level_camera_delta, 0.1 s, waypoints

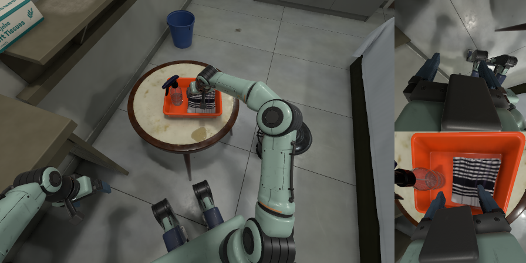R -2 673 554, -19 89 40, 96 10 24, 79. L -358 626 75, 0 100 0, 91 0 42, 94. Camera 1270, 0 89 46, 100 0 0

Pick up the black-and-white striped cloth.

R526517509473524486494
